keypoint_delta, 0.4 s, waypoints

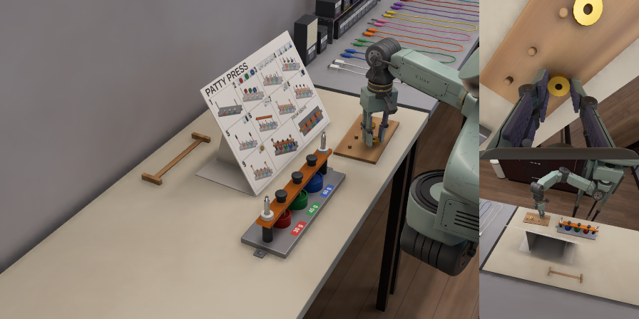R 337 860 1348, 0 100 0, 97 0 24, 28. Base. Camera 1756, -2 56 83, 100 4 0

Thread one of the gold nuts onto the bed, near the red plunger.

R473442459506500498495500502
